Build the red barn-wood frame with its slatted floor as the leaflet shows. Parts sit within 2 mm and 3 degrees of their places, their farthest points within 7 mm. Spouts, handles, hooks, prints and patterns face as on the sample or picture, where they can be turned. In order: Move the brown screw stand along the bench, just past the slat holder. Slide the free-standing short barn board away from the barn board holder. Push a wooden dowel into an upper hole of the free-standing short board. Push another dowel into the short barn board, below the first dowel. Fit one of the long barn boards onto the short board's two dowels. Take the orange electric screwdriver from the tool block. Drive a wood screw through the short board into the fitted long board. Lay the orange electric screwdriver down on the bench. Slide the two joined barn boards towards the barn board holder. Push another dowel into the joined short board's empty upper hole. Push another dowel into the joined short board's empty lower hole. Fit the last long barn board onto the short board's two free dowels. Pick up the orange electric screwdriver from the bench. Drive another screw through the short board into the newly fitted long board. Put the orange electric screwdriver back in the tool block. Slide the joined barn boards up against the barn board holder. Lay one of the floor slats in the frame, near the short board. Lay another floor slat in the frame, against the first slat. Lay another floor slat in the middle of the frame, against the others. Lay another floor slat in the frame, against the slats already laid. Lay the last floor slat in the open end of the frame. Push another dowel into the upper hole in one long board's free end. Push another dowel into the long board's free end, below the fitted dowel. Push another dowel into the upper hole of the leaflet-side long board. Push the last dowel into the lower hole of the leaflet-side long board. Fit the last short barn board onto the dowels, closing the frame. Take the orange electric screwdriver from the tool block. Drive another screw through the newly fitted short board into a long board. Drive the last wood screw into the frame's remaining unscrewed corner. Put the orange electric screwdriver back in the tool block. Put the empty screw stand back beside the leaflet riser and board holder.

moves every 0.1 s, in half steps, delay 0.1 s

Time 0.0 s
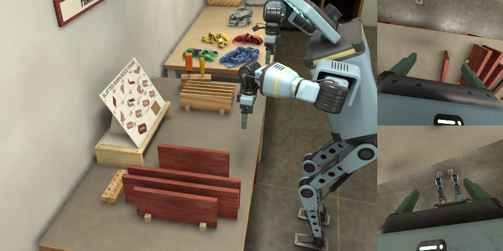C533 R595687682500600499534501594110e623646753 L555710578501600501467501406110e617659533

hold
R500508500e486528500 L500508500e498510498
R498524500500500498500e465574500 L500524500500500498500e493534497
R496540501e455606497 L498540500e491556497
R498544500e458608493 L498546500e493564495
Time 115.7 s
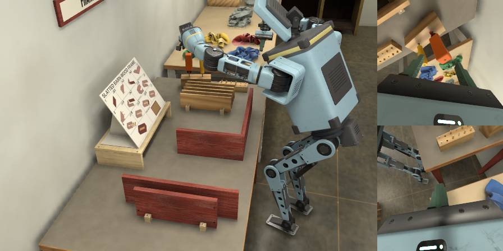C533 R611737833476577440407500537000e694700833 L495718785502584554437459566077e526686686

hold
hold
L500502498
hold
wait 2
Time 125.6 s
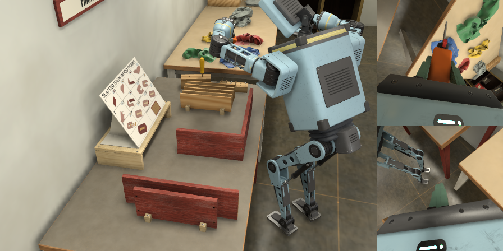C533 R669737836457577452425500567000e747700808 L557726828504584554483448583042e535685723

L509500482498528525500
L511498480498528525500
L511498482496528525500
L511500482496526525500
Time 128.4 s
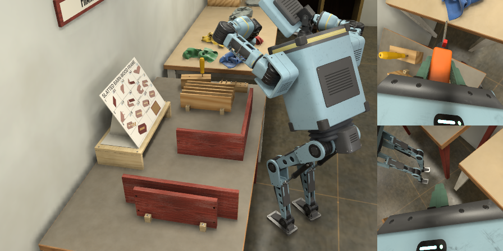C533 R669737836457577452425500567000e747700808 L572728799467587536592538493042e541666721

hold
hold
hold
L507498491493512507500
L512498484486524516500
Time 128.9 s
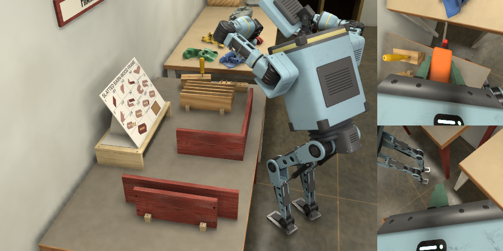C533 R669737836457577452425500567000e747700808 L573728799465587535590541487042e542666721

L511498482483528519500e515482504
L511500482483528519500
L511500482483528519500
L511500480483528517500
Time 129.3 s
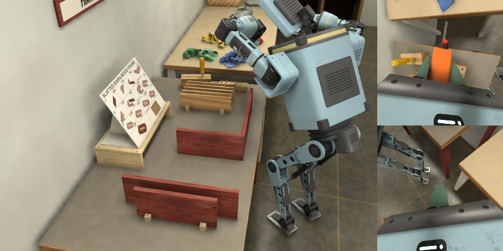C533 R669737836457577452425500567000e747700808 L575728795461586533580550465042e544663722

L511498482481526517500
L513498482481526517500
L513498482481528517500
L511498480480528515500
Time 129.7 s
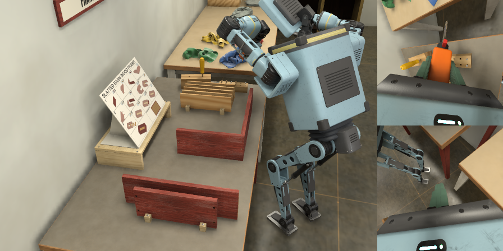C533 R669737836457577452425500567000e747700808 L577728791456585529563553443042e547661724

L511498480480526515500
L511500482480526515500
L511500482478526516500
L511500482478526516500e519488505
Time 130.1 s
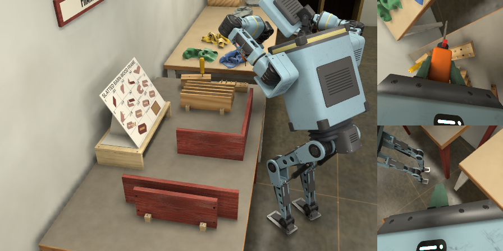C533 R669737836457577452425500567000e747700808 L580728787451583526542549424042e550659725

L511498482478528516500e519488505
L511498480478526516500e515490506
L511498482478526514500e515492506
L511500482476526514500e515492506
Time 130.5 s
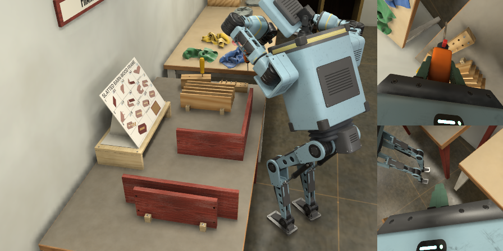C533 R669737836457577452425500567000e747700808 L582728782446581523520538410042e553657726

L511498482476526514500
L513498482476526514500
L513500480476524512500
L511498482476524512500
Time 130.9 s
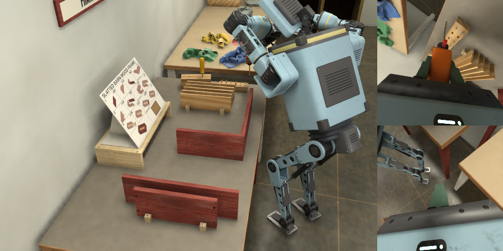C533 R669737836457577452425500567000e747700808 L584728779442579519498522402042e557656727

L510498484478522512500
L508498487481518509500
L506498489487514506500
L505498493492508503500
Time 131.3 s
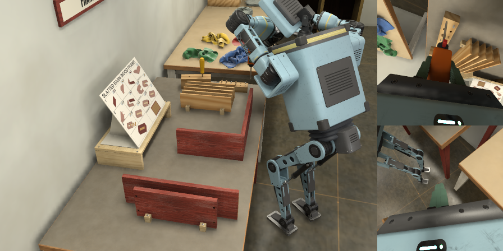C533 R669737836457577452425500567000e747700808 L586728775438577516480504402042e559655729

hold
hold
hold
L496500499
L491502495
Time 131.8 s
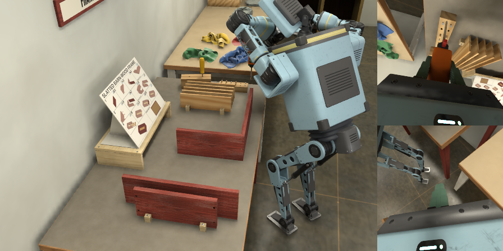C533 R669737836457577452425500567000e747700808 L587728774438577515477500403042e560655729

L486506490
L480510489
L476510488
L478510487
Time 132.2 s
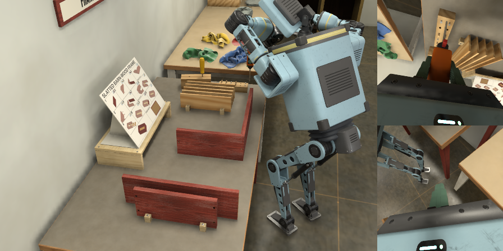C533 R669737836457577452425500567000e747700808 L584730773438577515477500403042e557656728

L484506490
L491504493498502502500
L494502499
L496502501500500500500
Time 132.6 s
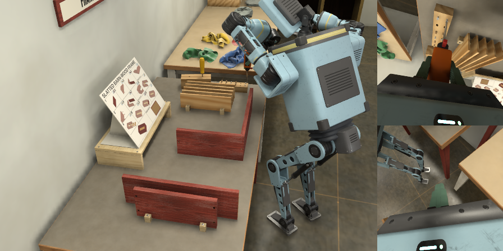C533 R669737836457577452425500567000e747700808 L580732770437577515476500403042e554656726

L496504501e502496498
L496506501
L496506501
L494506499
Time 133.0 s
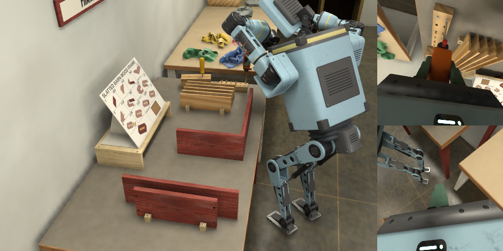C533 R669737836457577452425500567000e747700808 L579733771438577515476500403042e554656726

L494504499
L498504500
L500504500
L500506500
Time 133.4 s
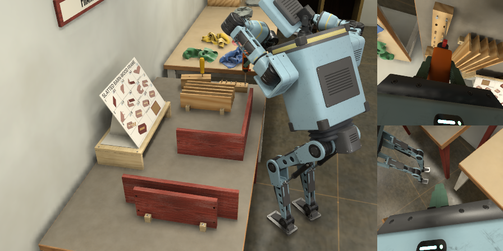C533 R669737836457577452425500567000e747700808 L578734771438577515476500403042e553657726

L500506500
L500508500
L500510500
hold
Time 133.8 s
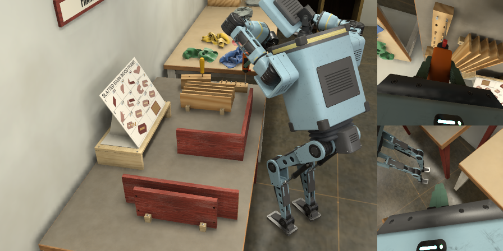C533 R669737836457577452425500567000e747700808 L578735771437576515476500403042e553657726

hold
hold
hold
hold
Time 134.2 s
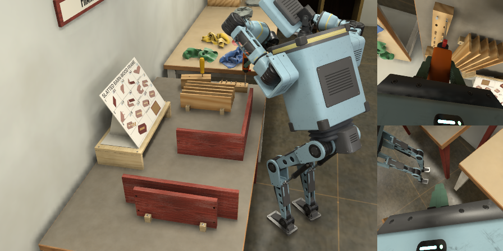C533 R669737836457577452425500567000e747700808 L578735771437576515476500403042e553657726

L500510500
hold
hold
hold
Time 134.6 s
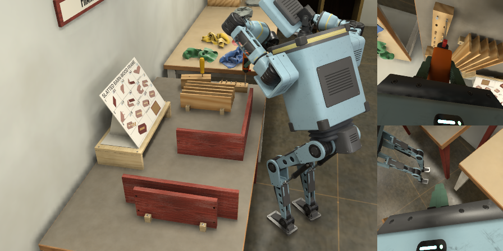C533 R669737836457577452425500567000e747700808 L578735771437576515476500403042e554657726

L500508498
L500504498
L500494500
L498484500
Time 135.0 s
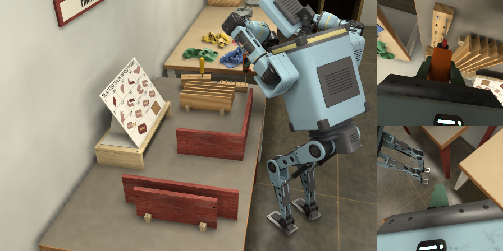C533 R669737836457577452425500567000e747700808 L578735771437576516476500403042e553657726

L500472500
L500464498
L500460500
L500454500
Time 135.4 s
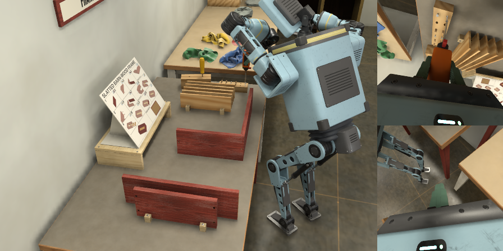C533 R669737836457577452425500567000e747700808 L578730771438577515476500403042e553655724

L500438500
L502420500e505464469
L502408498e508460464
L500406498e506464465
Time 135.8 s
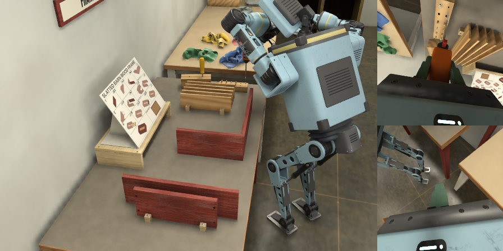C533 R669737836457577452425500567000e747700808 L578717771438577515476500403042e553649719

L500414500e507470470
L500428500e508476476
L500450500e506484485
L500470500e505490491
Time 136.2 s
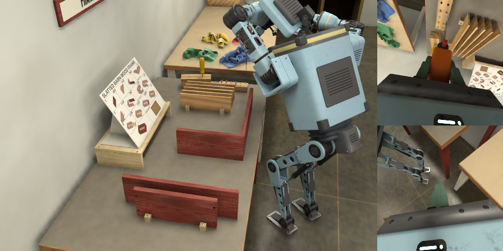C533 R669737836457577452425500567000e747700808 L578698771438577515476500403042e554643712

L500484500
hold
hold
hold
